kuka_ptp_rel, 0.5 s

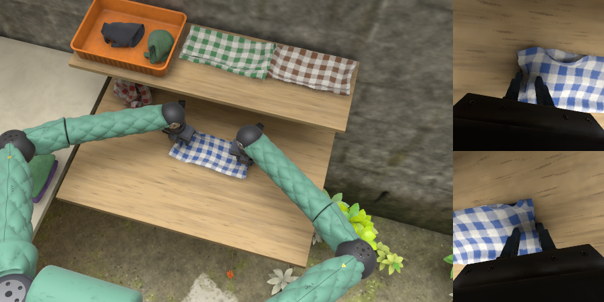R joints 68 40 -78 98 70 -83 57, 815 -153 15, 10 6 -99, 0 -100 -6, 36. L joints 73 34 -86 95 72 -79 52, 829 89 14, 11 -7 -99, -15 -99 5, 28. Torso joints 653. Base. Camera -19 -317 1705, 45 13 -89, 28 -96 1

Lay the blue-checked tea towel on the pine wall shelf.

R: PTP_REL {A1 -0.10, A2 -0.65, A3 0.13, A4 -0.13, A5 0.04, A6 -0.08, A7 0.29}
R: GRIP(13.9)
L: PTP_REL {A1 0.02, A2 -0.77, A3 0.02, A4 -0.15, A5 -0.12, A6 -0.41, A7 0.62}
L: GRIP(13.1)
SET_base({forward 0.1, left 0.0, turn_left 0.04})
